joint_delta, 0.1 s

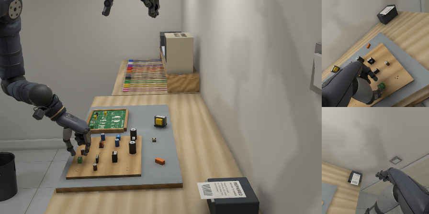R joints 104 12 -74 82 -114 96 -115, 591 12 528, 0 0 -100, 100 0 0, 96, tips 15 -12 123, 21 106 124, 4 106 125, -13 107 122, -28 104 102. L joints -18 20 -32 126 -25 -79 56, 336 157 65, 0 0 -100, -95 -31 0, 12, tips 15 -28 124, 15 -66 126, 6 -44 74, -10 -40 66, -21 -39 60. Torso joints 833. Camera 878 -752 585, -26 91 -34, 96 27 -2

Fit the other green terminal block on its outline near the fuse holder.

L498499500480496519508499t500500500i499500500m500500500l500500499
